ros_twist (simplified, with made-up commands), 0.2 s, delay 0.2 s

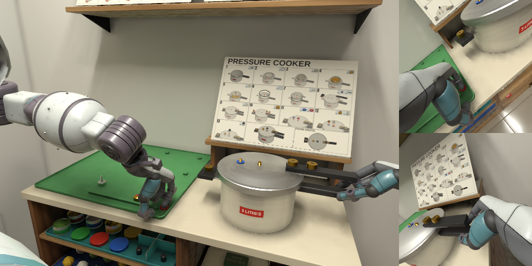R 828 -326 109, -20 80 -57, 97 25 0, 11, tips 22 36 153, 23 80 154, 9 55 78. L 603 94 9, -14 -1 -99, -99 -8 14, 24, tips 24 -27 133, 25 -88 135, 9 -54 93. Base. Camera 137 -352 455, 79 52 -32, 56 -83 1

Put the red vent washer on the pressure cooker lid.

right_twist: {linear: {x: 0.000, y: 0.000, z: 0.000}, angular: {x: 0.00, y: 0.00, z: 0.00}}
right_gripper: {position: 0.000}
right_thumb: {thumb_x: 0.000, thumb_y: 0.000, thumb_z: 0.000}
right_index: {index_x: 0.000, index_y: 0.000, index_z: 0.000}
right_middle: {middle_x: 0.000, middle_y: 0.000, middle_z: 0.000}
left_twist: {linear: {x: 0.035, y: 0.019, z: 0.000}, angular: {x: 0.00, y: 0.00, z: 0.00}}
left_gripper: {position: 0.025}
left_thumb: {thumb_x: 0.000, thumb_y: 0.000, thumb_z: 0.000}
left_index: {index_x: 0.000, index_y: 0.000, index_z: 0.000}
left_middle: {middle_x: 0.000, middle_y: 0.000, middle_z: 0.000}
cmd_vel: {linear: {x: 0.000, y: 0.000}, angular: {z: 0.00}}
